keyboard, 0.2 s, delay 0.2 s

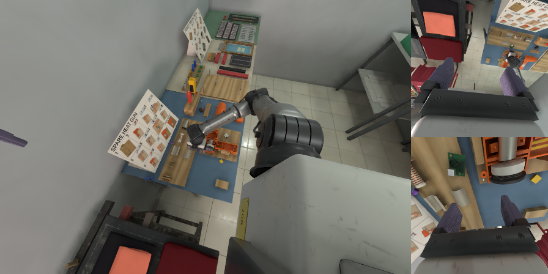R -46 755 318, 1 100 1, 96 0 -27, 79. L -328 196 46, 0 100 0, 26 0 97, 94. Base. Head -75 63. Camera 1717, 0 89 46, 100 0 0

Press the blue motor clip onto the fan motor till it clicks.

R> a41 f7 s20 e1
